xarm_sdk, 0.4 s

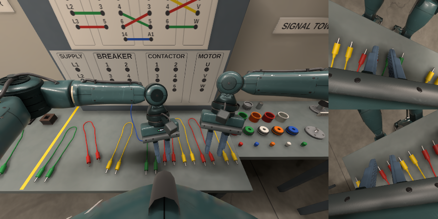R 322 -154 110, -48 12 -87, 23 97 1, 26. L 314 3 78, -48 -11 -87, -22 98 0, 20. Base. Head 0 44. Camera 111 0 490, 72 0 -69, 0 -100 0
right.set_servo_cartesian([321.7, -154.2, 109.6, 179.6, -29.8, 167.1])
right.set_gripper_position(204)
left.set_servo_cartesian([314.3, 3.1, 78.3, -179.8, -29.5, -167.6])
left.set_gripper_position(158)
base.move(0.0, 0.0, 0.0)
head.move(0.0, 44.0)

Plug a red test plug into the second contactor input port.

right.set_servo_cartesian([333.8, -157.8, 78.9, 179.7, -29.8, 179.8])
left.set_servo_cartesian([354.5, -2.9, 46.6, -180.1, -29.2, -180.1])
base.move(0.2, 0.1, 0.0)
